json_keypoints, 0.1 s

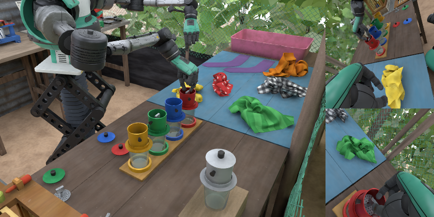R 505 -175 176, -1 -1 -100, 97 -23 -1, 3, tips 15 34 124, 16 60 125, 6 45 63, -11 43 56, -22 42 51. L 507 196 221, 0 0 -100, 0 100 0, 5, tips 15 -32 124, 15 -61 125, 6 -44 74, -10 -40 66, -21 -39 60. Base. Camera 470 -1146 649, -6 86 -51, 100 6 -1
{"right": {"points": [505.7, -174.2, 295.7, 493.2, -172.5, 175.8, 516.0, -177.9, 175.6], "thumb": [15.2, 34.2, 124.4], "index": [15.6, 59.9, 125.5], "middle": [6.2, 45.5, 63.1], "ring": [-10.5, 42.7, 55.7], "little": [-22.2, 42.0, 51.1]}, "left": {"points": [507.3, 196.7, 340.6, 507.2, 208.9, 220.5, 507.2, 184.0, 220.6], "thumb": [14.8, -32.4, 124.5], "index": [15.4, -61.2, 125.4], "middle": [6.1, -43.5, 73.8], "ring": [-10.1, -39.8, 66.1], "little": [-21.5, -39.3, 59.6]}, "base": [0.0, 0.0, 0.000]}

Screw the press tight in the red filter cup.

{"right": {"points": [505.6, -175.9, 300.3, 492.7, -178.6, 180.5, 515.8, -173.3, 180.2], "thumb": [15.3, 33.9, 124.4], "index": [15.3, 60.6, 125.5], "middle": [6.2, 45.5, 67.1], "ring": [-10.5, 41.7, 59.7], "little": [-22.2, 41.0, 54.1]}, "left": {"points": [507.4, 196.4, 340.7, 507.3, 208.8, 220.7, 507.3, 183.6, 220.7], "thumb": [15.0, -32.5, 124.5], "index": [15.1, -61.9, 125.3], "middle": [6.1, -43.5, 74.0], "ring": [-10.1, -39.7, 66.1], "little": [-21.1, -39.1, 59.7]}, "base": [0.0, -0.1, 0.000]}
